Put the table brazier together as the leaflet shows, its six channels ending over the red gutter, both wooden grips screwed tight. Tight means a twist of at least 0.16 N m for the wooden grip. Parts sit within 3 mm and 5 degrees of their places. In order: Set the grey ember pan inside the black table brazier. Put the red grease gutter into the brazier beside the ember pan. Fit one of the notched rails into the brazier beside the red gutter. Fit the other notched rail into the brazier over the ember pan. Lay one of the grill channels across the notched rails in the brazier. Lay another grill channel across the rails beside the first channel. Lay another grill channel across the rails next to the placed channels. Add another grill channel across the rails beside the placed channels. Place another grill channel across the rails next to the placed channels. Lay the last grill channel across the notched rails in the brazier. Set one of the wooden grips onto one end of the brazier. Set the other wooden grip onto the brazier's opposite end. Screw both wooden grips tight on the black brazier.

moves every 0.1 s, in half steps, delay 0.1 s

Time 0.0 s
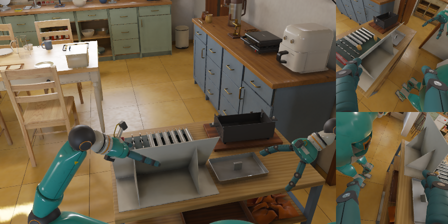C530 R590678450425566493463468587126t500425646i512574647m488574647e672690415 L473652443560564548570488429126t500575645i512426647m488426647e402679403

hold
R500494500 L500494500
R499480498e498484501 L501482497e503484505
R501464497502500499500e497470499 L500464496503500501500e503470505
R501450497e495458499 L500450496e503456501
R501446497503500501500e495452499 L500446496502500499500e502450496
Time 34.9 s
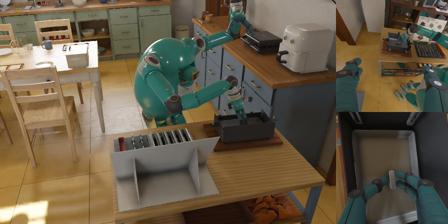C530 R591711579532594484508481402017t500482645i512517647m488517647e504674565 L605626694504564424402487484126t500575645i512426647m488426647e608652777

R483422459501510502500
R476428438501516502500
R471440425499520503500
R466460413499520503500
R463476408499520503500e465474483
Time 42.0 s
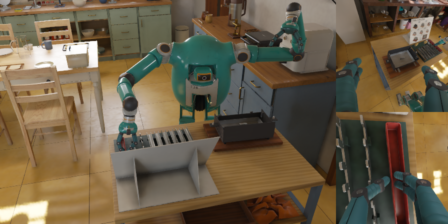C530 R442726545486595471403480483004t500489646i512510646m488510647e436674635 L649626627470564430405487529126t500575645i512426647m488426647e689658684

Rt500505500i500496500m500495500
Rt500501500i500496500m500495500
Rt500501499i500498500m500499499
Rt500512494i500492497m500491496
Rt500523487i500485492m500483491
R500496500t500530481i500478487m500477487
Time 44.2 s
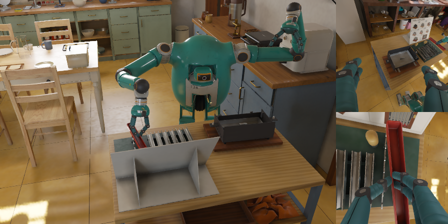C530 R462707554492594468408480465000t500493645i512507646m488507646e432667637 L649626627470564430405487529126t500575645i512426647m488426647e689658684

R596474542501472497500
R593476541502472499500
R593476541500472500500
R594478543502474499500
R594476543502474499500e528492477
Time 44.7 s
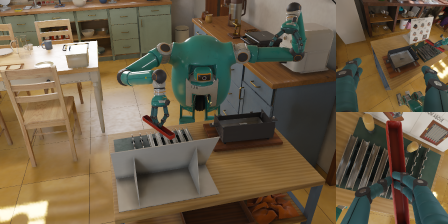C530 R490700567501594467422480440000t500493645i512507646m488507646e437668633 L649626627470564430405487529126t500575645i512426647m488426647e689658684

R594478543500472500500e532490475
R596480542499472498500
R594486543502472499500
R596488542502472499500
R596494542500474500500t500526484i500477487
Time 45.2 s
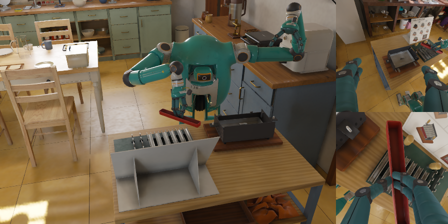C530 R516694579510594469440480422000t500493645i512507646m488507646e449667625 L649626627470564430405487529126t500575645i512426647m488426647e689658684

R594496543499474498500
R597498544499472498500
R597502544500472500500
R596502542500472500500
R596502542501472497500
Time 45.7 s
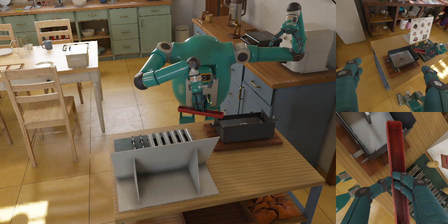C530 R543694591518594472462480410000t500493645i512507646m488507646e466667618 L649626627470564430405487529126t500575645i512426647m488426647e689658684

R597500544501472497500
R594502543500474500500e574490485
R596502542500474500500
R597502544499472498500
R594508543499470498500
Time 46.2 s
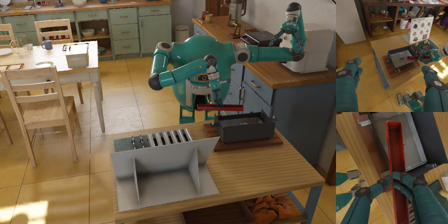C530 R567695601524594477484481403000t500493645i512507646m488507646e483666614 L649626627470564430405487529126t500575645i512426647m488426647e689658684

R587516540499470498500
R563526529499476498500
R538532518499482498500
R516522507500490500500
R504508502500496500500
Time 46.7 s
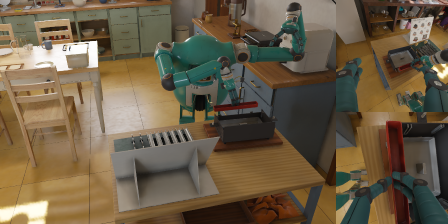C530 R587701611530594483508480402000t500493645i512507646m488507646e498668615 L650626627470564430405487529126t500575645i512426647m488426647e689658684

hold
hold
hold
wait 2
R502514492
R505528485498500501500
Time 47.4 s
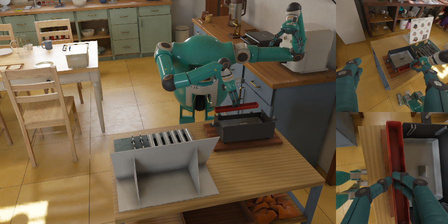C530 R587702610530594483509480402000t500493645i512507646m488507646e498669615 L649626627470564430405487529126t500575645i512426647m488426647e689658684

R505532485
R503528489498500501500
R501522495
R499518498498500501500
R498516501498500504500i500476486
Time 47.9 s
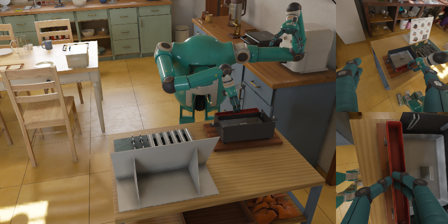C530 R588709607529594482509479403000t500493645i512507646m488507646e498672616 L649626627470564430405487529126t500575645i512426647m488426647e689658684

R500514500499500505500
R502508499
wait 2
Rt500514493i500488494m500489495
R501502502t500499500i500499500m500499500
Rt500498500i500501500m500501500
